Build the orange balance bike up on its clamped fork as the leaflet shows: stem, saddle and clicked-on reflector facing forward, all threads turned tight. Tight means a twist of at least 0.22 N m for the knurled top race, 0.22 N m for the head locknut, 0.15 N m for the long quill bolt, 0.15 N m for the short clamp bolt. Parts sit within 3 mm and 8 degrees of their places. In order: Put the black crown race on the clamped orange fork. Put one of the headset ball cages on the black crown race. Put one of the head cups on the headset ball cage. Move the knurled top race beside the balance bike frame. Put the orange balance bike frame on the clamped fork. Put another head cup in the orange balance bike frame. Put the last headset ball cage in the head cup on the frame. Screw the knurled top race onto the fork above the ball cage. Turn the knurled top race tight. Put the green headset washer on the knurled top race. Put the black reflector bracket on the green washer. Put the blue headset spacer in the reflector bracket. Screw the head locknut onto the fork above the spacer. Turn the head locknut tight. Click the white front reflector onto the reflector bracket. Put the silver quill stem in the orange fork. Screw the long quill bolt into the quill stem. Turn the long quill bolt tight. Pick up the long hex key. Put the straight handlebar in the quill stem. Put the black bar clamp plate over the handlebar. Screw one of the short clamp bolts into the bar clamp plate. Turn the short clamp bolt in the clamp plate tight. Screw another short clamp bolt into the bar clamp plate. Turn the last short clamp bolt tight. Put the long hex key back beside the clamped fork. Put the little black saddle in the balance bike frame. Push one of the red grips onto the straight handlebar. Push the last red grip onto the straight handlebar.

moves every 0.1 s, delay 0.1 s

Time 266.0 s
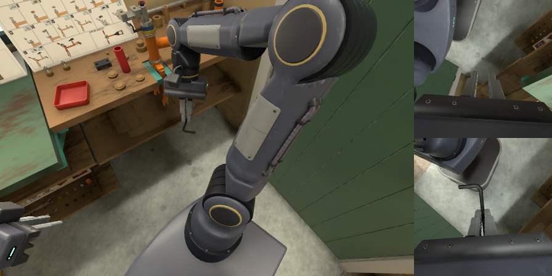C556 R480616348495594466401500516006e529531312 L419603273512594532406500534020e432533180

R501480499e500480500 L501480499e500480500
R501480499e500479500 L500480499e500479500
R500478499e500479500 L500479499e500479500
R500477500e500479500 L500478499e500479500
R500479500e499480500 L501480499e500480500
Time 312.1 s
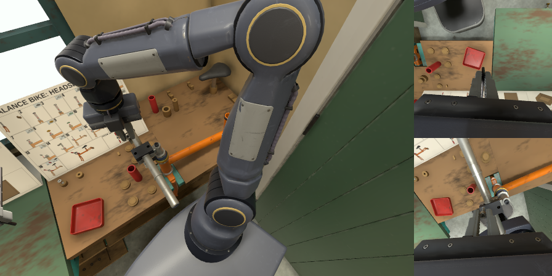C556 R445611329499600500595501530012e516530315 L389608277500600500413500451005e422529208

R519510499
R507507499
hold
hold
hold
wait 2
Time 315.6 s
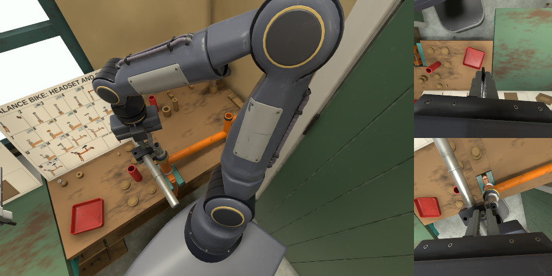C556 R452622330500600500595500533012e522530314 L389608277500600500413500451005e422529208

R501499499500553500500
R501499499500554500500
R500499499500555500500
R500499499500554500500
R500499499500555500500
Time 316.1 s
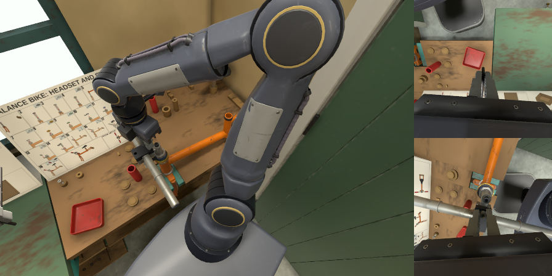C556 R452622330500600500583500444012e522530314 L389608277500600500413500451005e422529208

R500499499500555500500
R500499499500555500500
R500499499500553500500
R500499499500554500500
R500499499500554500500
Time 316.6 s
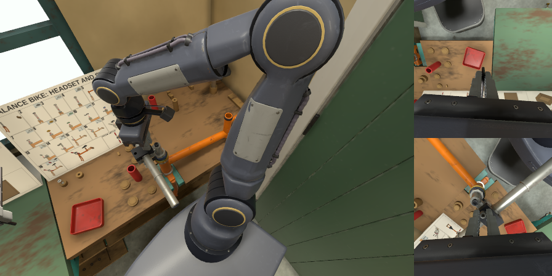C556 R452622330500600500485500401012e522530314 L389608277500600500413500451005e422529209

R500499499500554501500
R500499499500555501500
R500499499500556500500
R500499499500554500500
R500499499500555500500
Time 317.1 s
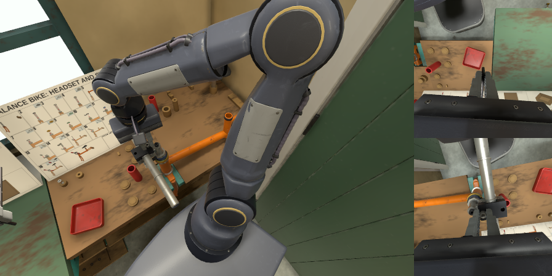C556 R452622329500600500413500451012e522530314 L389608277500600500413500451005e422529209

R500499499500554500500
R500499499500555500500
R500499500500555500500
R500499500501556500500
R500499500501555500500
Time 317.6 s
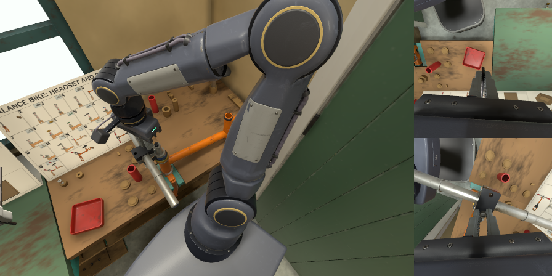C556 R452622329500600499418501557012e521530314 L389608277500600500413500451005e422529209

R500500500500555500500
R500500500500551501510
R500500500500532500508
R500499499500512500500
hold
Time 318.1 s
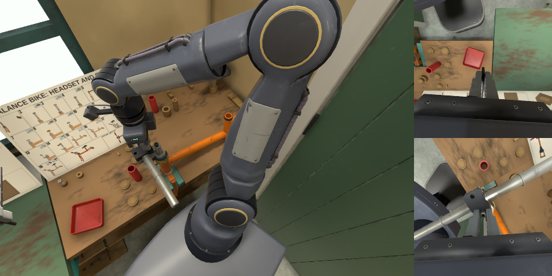C556 R452622330500600500482501598012e521530313 L389608277500600500413500451005e422529209

R501500499
hold
R502500499500497500500
R502499499500479500500
R501498499501459500500
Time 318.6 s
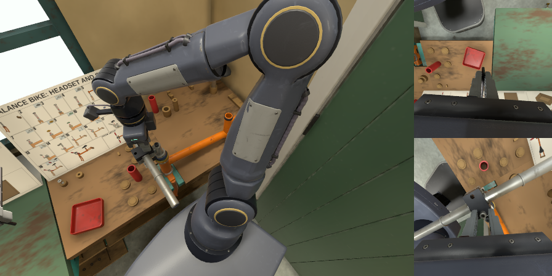C556 R452622330500600500482500598020e521530313 L389608277500600500413500451005e422529208

R501498500501449500500
R501499500500447500500
R501499499500447500500
R501500499500448500500
R501500499500447500500
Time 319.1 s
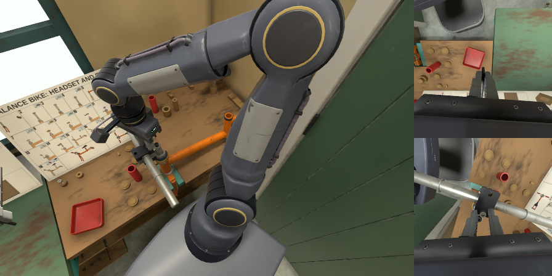C556 R452622330500600500408500540020e522530313 L389608277500600500413500451005e422529208

R500499499500449500500
R500499500500448500500
R501499500500448500500
R501500499500447500500
R501500499500447500500
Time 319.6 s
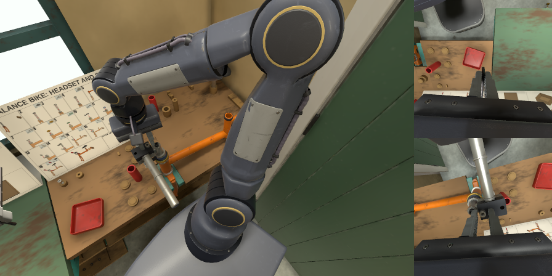C556 R452622330500600500415500448020e522530314 L389608277500600500413500451005e422529208

R501499499500447500500
R500499499500447500500
R500499499500447500500
R501500500501447500500
R501500499501447500500
